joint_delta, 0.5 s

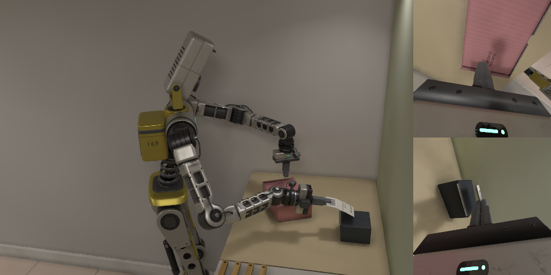R joints 15 34 -29 95 -34 -36 -17, 598 -290 944, 98 -13 -17, 17 -2 99, 0. L joints 72 7 -80 65 71 -90 -29, 507 7 922, -1 0 -100, -100 -8 1, 0. Torso joints 474. Base. Camera 47 -1762 1897, 6 92 -39, 99 -9 -6

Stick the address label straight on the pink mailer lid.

R490503496523502492495500 L500501500501500500501500 B500500500
